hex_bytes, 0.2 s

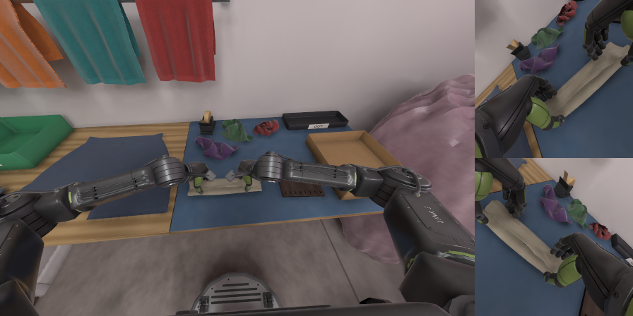R 28 509 357, -7 100 -2, -28 0 96, 43, tips 15 18 125, 21 75 125, 4 75 125, -13 76 122, -28 78 109. L -131 511 349, 7 100 -2, -15 -1 -99, 48, tips 15 -15 124, 21 -79 125, 4 -78 125, -13 -79 121, -27 -81 109. Base. Head -3 46. Camera 1343, 0 72 69, 100 0 0

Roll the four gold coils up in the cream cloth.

85C7DE80E71C7D07728E18008008008008008008008008008008008008008008008468258048C47C28A97F4800800800800800800800800800800800800800800800800800800800800
